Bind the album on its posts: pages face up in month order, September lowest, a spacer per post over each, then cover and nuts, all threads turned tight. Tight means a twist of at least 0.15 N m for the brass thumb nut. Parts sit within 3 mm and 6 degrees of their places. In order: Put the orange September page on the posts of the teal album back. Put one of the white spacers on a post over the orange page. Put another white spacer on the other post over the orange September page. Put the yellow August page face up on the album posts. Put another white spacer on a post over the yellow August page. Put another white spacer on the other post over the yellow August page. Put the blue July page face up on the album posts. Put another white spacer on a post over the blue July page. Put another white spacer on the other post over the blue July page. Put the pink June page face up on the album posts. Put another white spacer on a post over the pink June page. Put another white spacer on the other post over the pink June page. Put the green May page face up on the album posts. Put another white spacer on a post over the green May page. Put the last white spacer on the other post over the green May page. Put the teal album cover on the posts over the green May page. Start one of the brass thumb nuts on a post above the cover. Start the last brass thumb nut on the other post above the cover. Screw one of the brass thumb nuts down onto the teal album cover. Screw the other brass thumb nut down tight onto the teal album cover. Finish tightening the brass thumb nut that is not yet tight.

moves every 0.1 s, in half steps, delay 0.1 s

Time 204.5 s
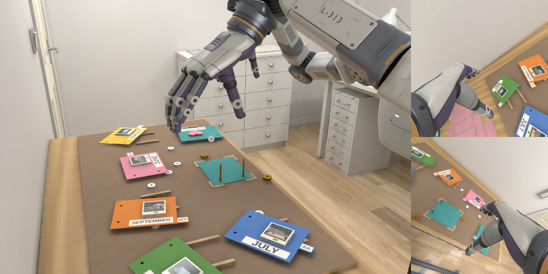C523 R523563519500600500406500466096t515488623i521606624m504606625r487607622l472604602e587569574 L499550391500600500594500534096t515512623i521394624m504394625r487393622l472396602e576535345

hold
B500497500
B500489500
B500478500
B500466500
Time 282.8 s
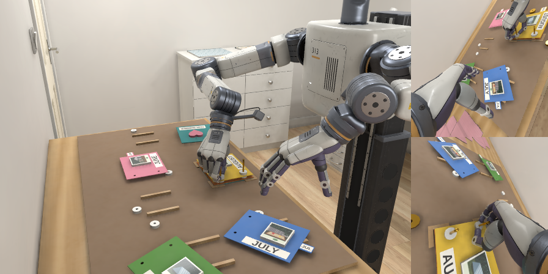C523 R506625473500600500466500406009t517529607i518560609m506544565r490542558l478541552e498574578 L542593407500600500597500476096t515512623i521394624m504394625r487393622l472396602e646548387

Rt500497500i500503499
Rt500494501i500505499
Rt500493501i499509499m500499504r500500503l500499503
Rt500499500i499506500m500500506r500499504l500499504
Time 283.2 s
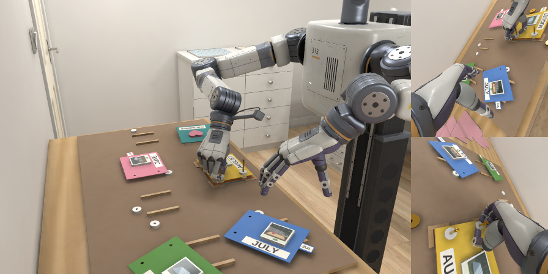C523 R506625473500600500466500406017t517523607i518566608m506544565r490542558l478541553e498574578 L542593407500600500597500476096t515512623i521394624m504394625r487393622l472396602e646548387

Rt500502499m500500506r500499503l500499502
Rm500500505r500500502l500500502
Rm500500504r500500502
Rl500500503
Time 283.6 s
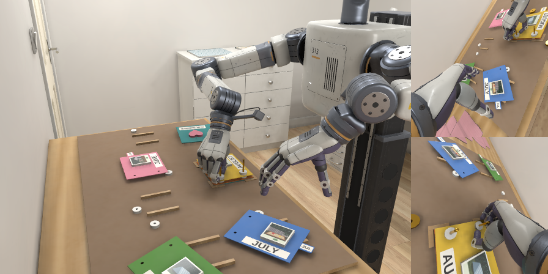C523 R506625473500600500466500406017t517525607i517569608m506544572r490541562l478540556e498574578 L542593407500600500597500476096t515512623i521394624m504394625r487393622l472396602e646548387

Rr500500502
Rr500500502
Rl501500501
Rr500500502 Lr500502500
Rr500499501 Li501500500m501500500r500520501l501508504
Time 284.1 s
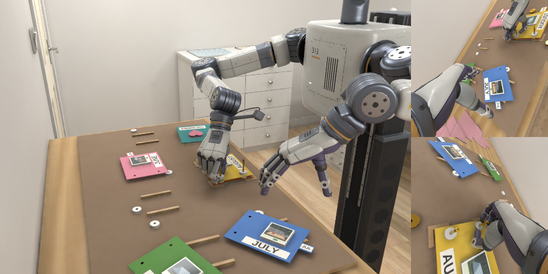C523 R506625473500600500466500406017t517525606i517569608m506544574r490541565l479540559e498574578 L542593407500600500597500476096t515512623i521394624m504394625r487394622l472396602e646548387

Rr500499501l500499501 Li502500500r501552487l503537506
Li502500500m502500500r502562457l507561486
Lr502541447l506553460
Ll505526456
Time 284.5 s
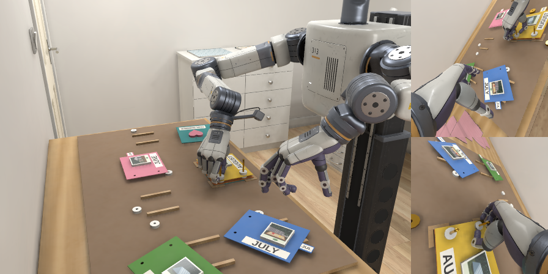C523 R506625473500600500466500406017t517525606i517569608m506544574r490540566l478539560e498574578 L542593407500600500597500476096t515512623i523394624m506394625r489460575l479461579e646548387

Lr501501488l501504474
Lr500500498
R500496500t500498500i500502500 L500500500500498500500t500495501i501507501m500506500r500500497l500499495
R500474500 L497506502502486499500t500488501i501515501m500512500
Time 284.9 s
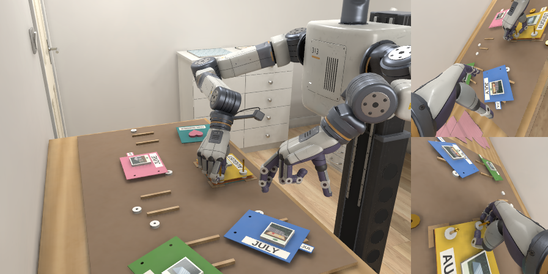C523 R506624473500600500466500406018t517524606i517570608m506544574r490540566l478539560e498574578 L542593407500600500597500477096t515509624i524399625m506397625r490460568l479461561e646547387

R498448504 L493512503502472499500t500487501i500514501m500512500l500500497
R495422517e490452516 L489518506500456500500t500487500i500511500m500512500
R492414535500502500500e491446533 L486520508500444500500t500489500i500504500m500512500
R485426561500506500500e497454561 L486522511500438500500t500494500i500504500m500505500
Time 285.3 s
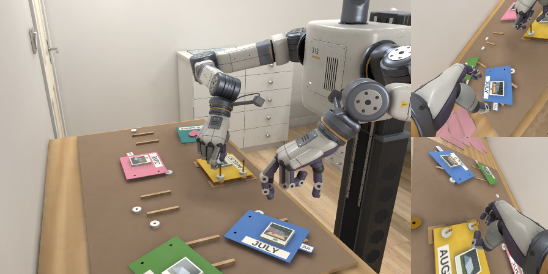C523 R505610476500600500465500406019t517523606i517571608m506544574r490540566l478539560e496565581 L540597408500600501600500506068t515495624i524412626m506412625r490460566l479461560e644549387

R478450584500508500500 L486524511500436500500t500496500i500504500m500505500
R473468601500508500500 L483524511500434500500t500492500r500500499l500500499
R472482606502508499500 L483524511500434500500t500498500l501500500
R474486608502508499500 L485524510499436498500t500492500i500504500m500504500r500500499l500500499e424540489
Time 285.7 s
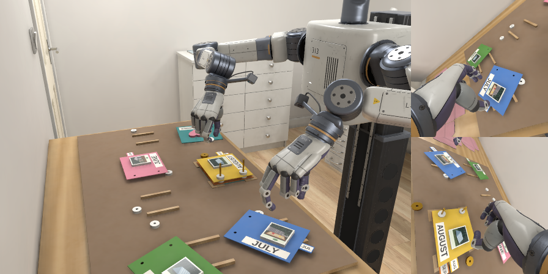C523 R500602496499600500460499408019t517523606i517571608m506544574r490540566l478539560e500561601 L537602410500600501586500550056t515488624i524416626m506416625r490460566l479461559e633556384

R474488608502508499500 L486526508499440498500t500503500i500500499m501500500r500500501l500500501e421540494
R474488608500508500500 L487526506499446498500i500499500m500499500e425538499
R474486608500510500500 L489530506499456498500i500498500e437534502
R474486608502510499500 L494532505499472498500l501500500
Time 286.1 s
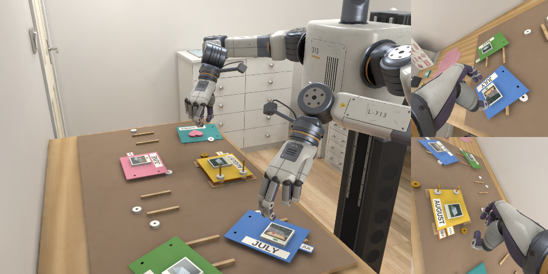C523 R495600519499600500454499411019t517523606i517571608m506544574r490540566l478539560e512557624 L534607412500600500561500579058t515490624i524416625m506416625r490460567l478461560e619563384

R472486606502508499500 L497530502500486500500r500500499
R472486606500508500500 L500518500
R474488608500508500500
R474488608500508500500
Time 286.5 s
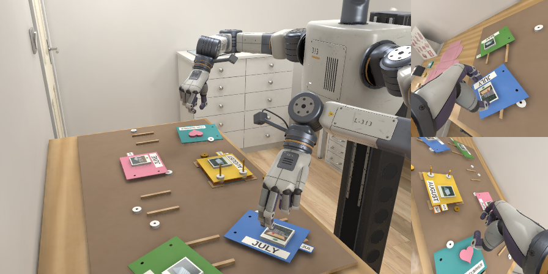C523 R489596545500600500448500415019t517523606i517571608m506544574r490540566l478539560e528554641 L534611412500600500556500583059t515490624i524416625m506416625r490460566l479461560e616565384

R472488609500510500500 L500502500
R474488605502510499500
R477488596502508499500
R482490576 L500500500
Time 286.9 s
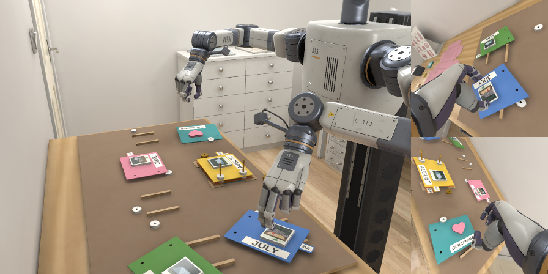C523 R484594564500600500443500418019t517523606i517571608m506544574r490540566l478539560e545550651 L534611412500600501556500583059t515490624i524416625m506416625r490460566l479461560e616565384

R487494551500504500500
R493496526
R496498508
hold
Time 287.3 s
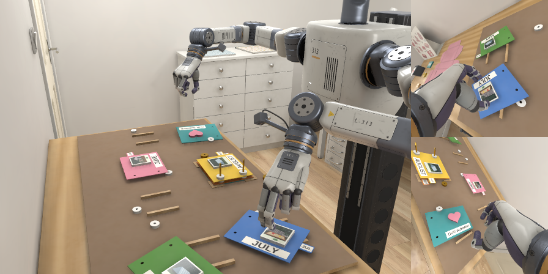C523 R482593571500600500442500419019t517523606i517571608m506544574r490540566l478539560e549549653 L534611412500600500556500583059t515490624i524416625m506416625r490460566l479461560e616565384

hold
hold
L500518500
L502534499499500498500
L502540499
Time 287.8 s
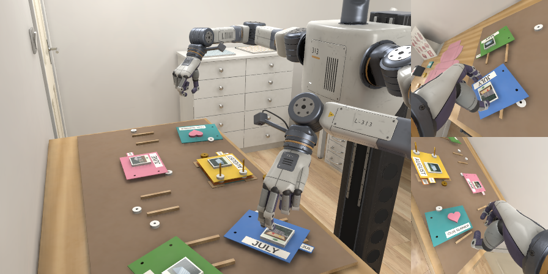C523 R482593571500600500442500419019t517523606i517571608m506544574r490540566l478539560e549549653 L534614412500600500556499583059t515490624i524416625m506416625r490460566l479461560e616567384

L502532499
L500524500
L500516500
L500508500
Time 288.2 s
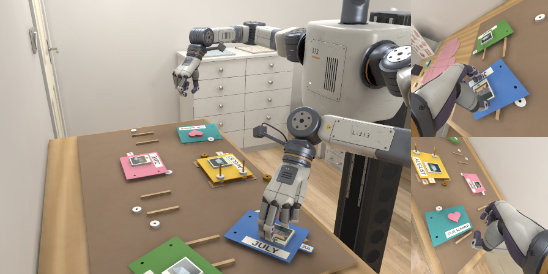C523 R482593571500600500442500419019t517523606i517571608m506544574r490540566l478539560e549549653 L534620412501600500556500583059t515490624i524416625m506416625r490460566l479461560e617568385

hold
hold
Lt500495500i500505500m500505500
hold
Lt500495500i500505500m500505500
